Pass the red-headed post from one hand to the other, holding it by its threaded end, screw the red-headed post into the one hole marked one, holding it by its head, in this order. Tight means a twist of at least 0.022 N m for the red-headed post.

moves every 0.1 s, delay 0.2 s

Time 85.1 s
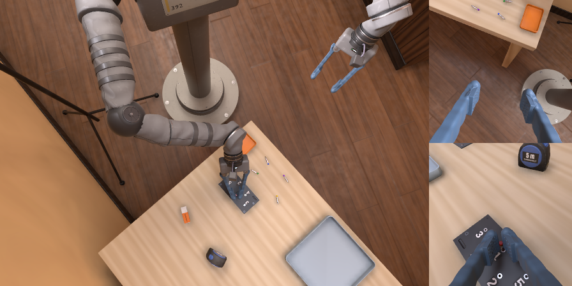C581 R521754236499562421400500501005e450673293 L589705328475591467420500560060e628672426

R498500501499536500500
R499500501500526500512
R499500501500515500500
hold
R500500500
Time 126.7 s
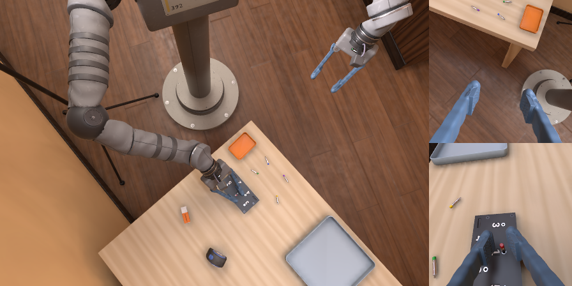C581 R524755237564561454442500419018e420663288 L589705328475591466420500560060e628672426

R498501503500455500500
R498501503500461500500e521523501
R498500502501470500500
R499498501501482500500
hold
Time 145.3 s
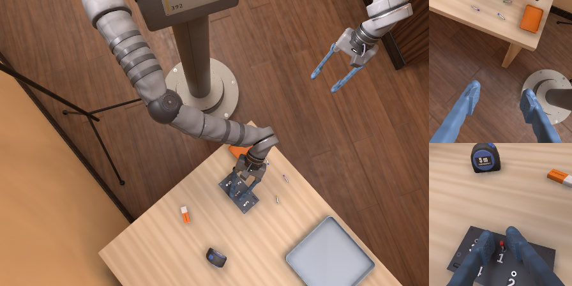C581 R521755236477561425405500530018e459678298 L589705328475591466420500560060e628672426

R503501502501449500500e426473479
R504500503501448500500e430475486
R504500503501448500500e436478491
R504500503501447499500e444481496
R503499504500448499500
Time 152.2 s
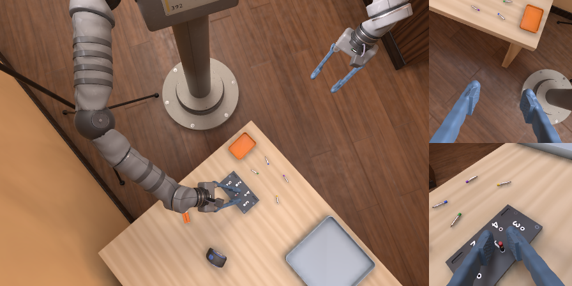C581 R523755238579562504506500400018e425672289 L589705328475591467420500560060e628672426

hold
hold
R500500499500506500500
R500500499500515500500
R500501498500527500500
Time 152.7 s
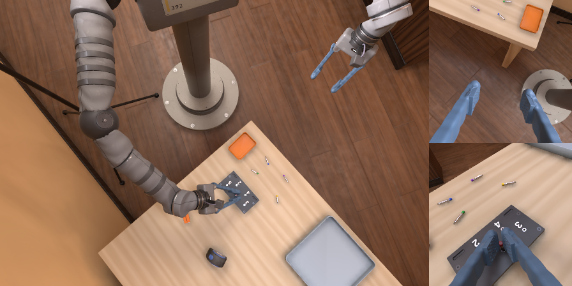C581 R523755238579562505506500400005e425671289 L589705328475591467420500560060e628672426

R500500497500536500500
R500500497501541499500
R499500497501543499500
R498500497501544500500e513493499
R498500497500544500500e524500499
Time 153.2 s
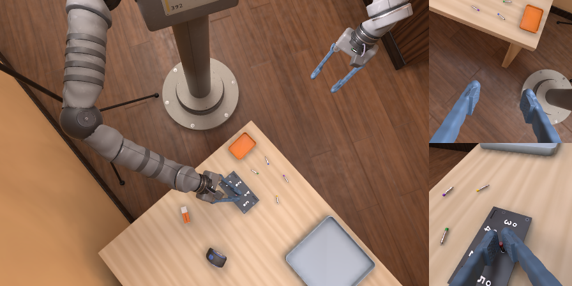C581 R523755237573561471463500407005e417665288 L589705328475591467420500560060e628672426

R498500498500545501500e533507500
R497500498500545501500e542513501
R497501498501545501500e550517504
R497501499500545500500e556519508
R497501499500545500500
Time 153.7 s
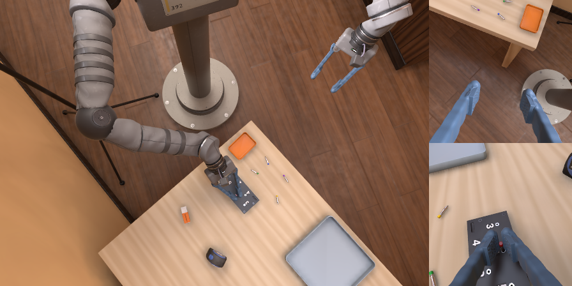C581 R522755236536562430411500455005e431667289 L589705328475591467420500560060e628672426

R497501499500545500500
R497501500500545500500
R497501500500545501500
R498501501499540501500
R499501502499533500512
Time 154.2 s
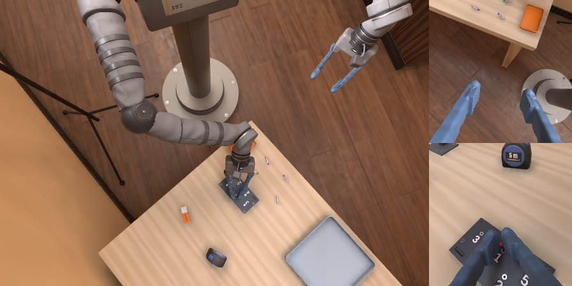C581 R521755236485562423402500519005e457677296 L589705328475591467420500560060e628672426

R499501502499521499500
hold
hold
hold
R501500500500500500500
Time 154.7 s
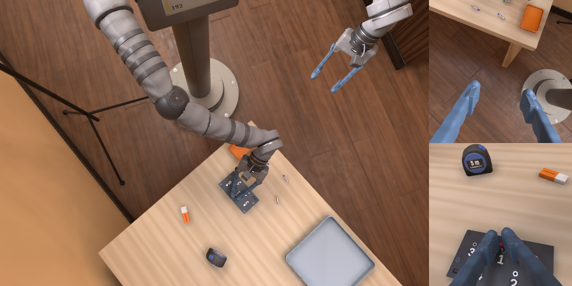C581 R520755236462561431412500548014e472683305 L589705328475591467420500560060e628672426

hold
R501500499500493500500
R502500499500483500500e471486480
R501500498500470500500
R502500499501460500500
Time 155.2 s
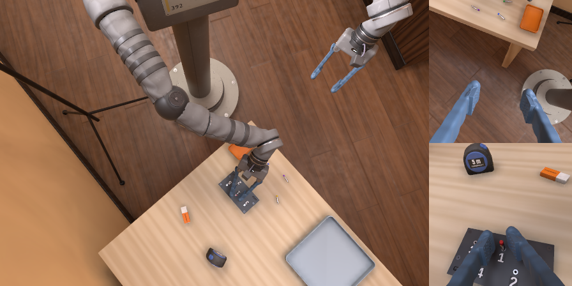C581 R521755236467561428409500541018e468681303 L589705328475591467420500560060e628672426

R502501500501453500500
R503500501501450500500e425473474
R504500502501448500500e427473481
R504500502501448499500e432474487
R504500503501448499500
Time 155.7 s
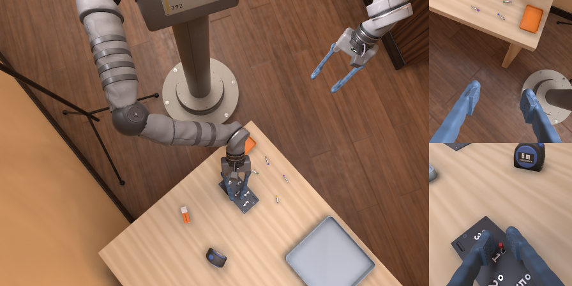C581 R522755235517561423402499478018e440671290 L589705328475591466420500560060e628672426

R503500504501447499500
R503500504500448500500
R502500504500448500500
R501500504500450500500
R499500503500452500500
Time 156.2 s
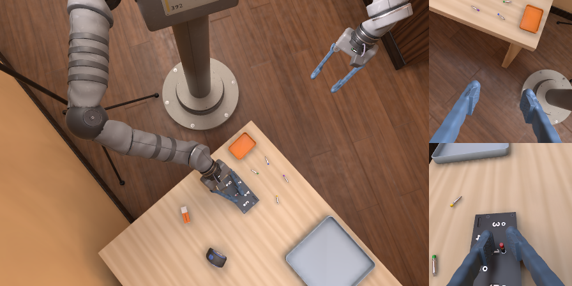C581 R524755237565562455444500417018e419664288 L589705328475591466420500560060e628672426

R498501503501456500500
R498501503501462500500
R498500502501471500500
hold
R500499501
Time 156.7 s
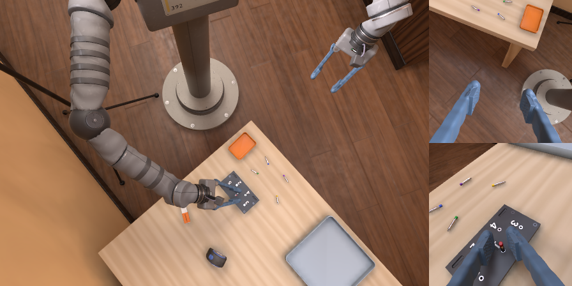C581 R523755238578562501501500400018e423671289 L589705328475591467420500560060e628672426

R501499501500498499500
hold
R500500500
hold
R500500500500500500482
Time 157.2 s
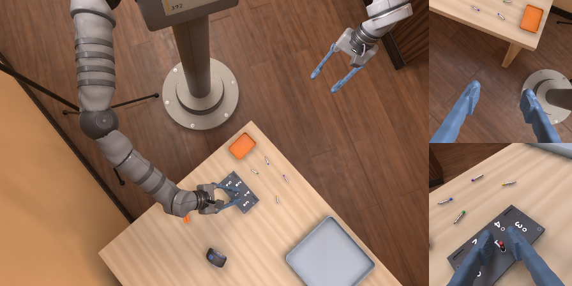C581 R523755238579561506507500400018e425673289 L589705328475591467420500560060e628672426

hold
hold
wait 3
R500500500500501500500
R500500499500507500500
R500500499500516500500
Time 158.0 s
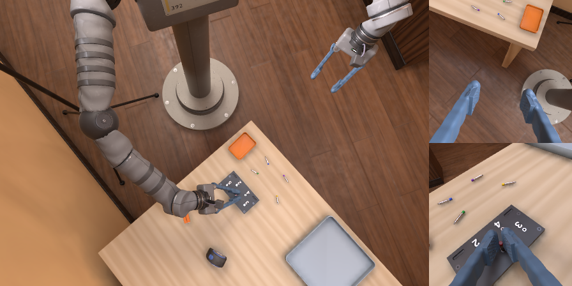C581 R523755238579561506507500400005e425673289 L589705328475591467420500560060e628672426

R500500498500527500500
R500500497500536500500
R500500497501542500500
R499500497501544500500e505481499
R498500497500544500500e517489499
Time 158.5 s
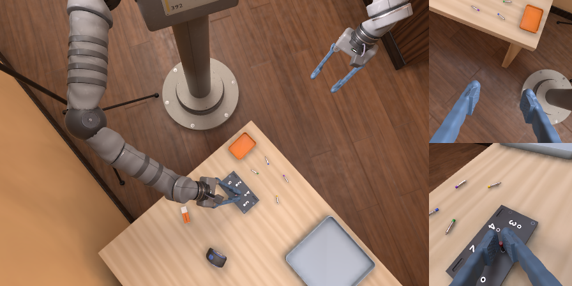C581 R524755237576562479474500403005e417666289 L589705328475591467420500560060e628672426

R498500497500544500500e526499499
R498500498500544501500e530514500
R497500498500545501500e536523502
R497500498501545501500
R497501499500545500500
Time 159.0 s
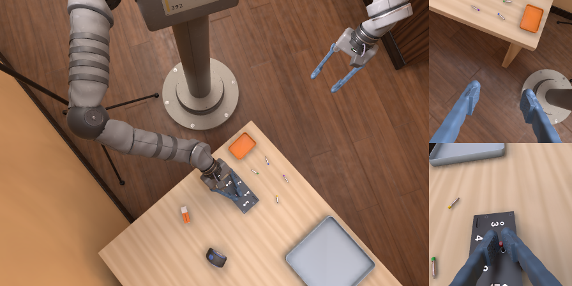C581 R523755236548561437420500439005e426667288 L589705328475591467420500560060e628672426

R497501499500545500500
R497501499500545501500
R497501500500545501500
R497501500499544501500
R498501501499539500500
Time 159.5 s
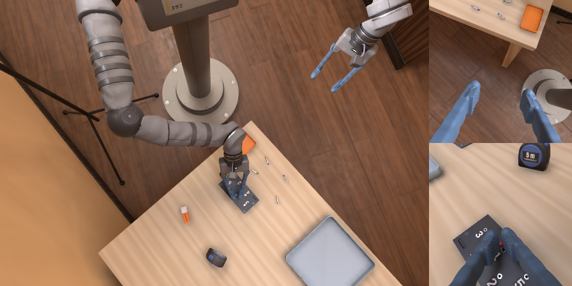C581 R521755236499562422400500501005e451677294 L589705328475591467420500560060e628672426

R499501502499532500512
R499501502500520499500
hold
hold
R501500500500500500500
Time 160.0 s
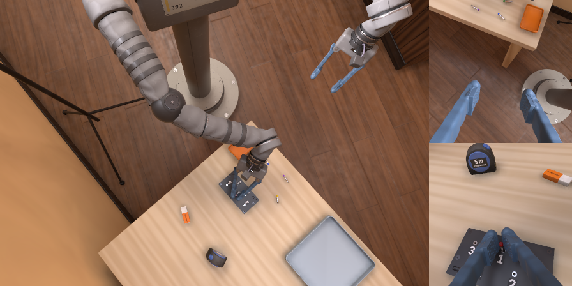C581 R520755236463562431412500547018e471684305 L589705328475591467420500560060e628672426

R501500499500492500500e488492490
R502500499500482500500
R501500498500469500500
R502500499500459500500
R502501500500452500500
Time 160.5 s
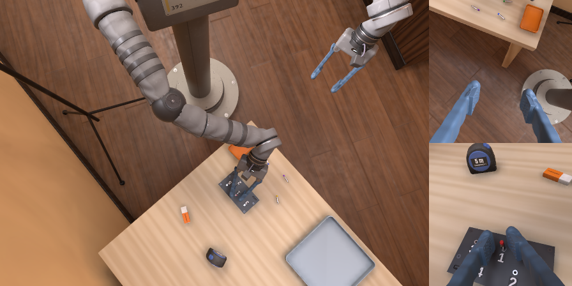C581 R521755236471561427407500537018e463681300 L589705328475591467420500560060e628672426

R503501501501450500500e424473475
R503500501501449500500e427472482
R504500502501448500500e432473488
R504500503501447499500e438476493
R504500504501447499500
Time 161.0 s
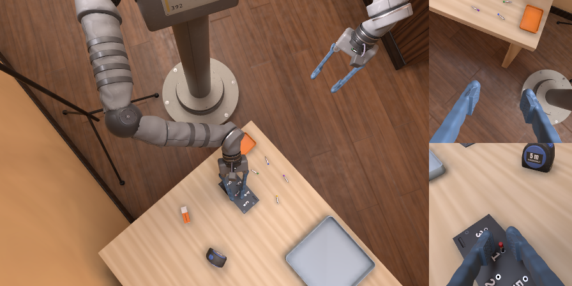C581 R522755236524561425405499470018e433670289 L589705328475591466420500560060e628672426

R503499504501448499500
R502499504500449500500
R500499503500450500500
R499500503500452500500
R498500503501456500500
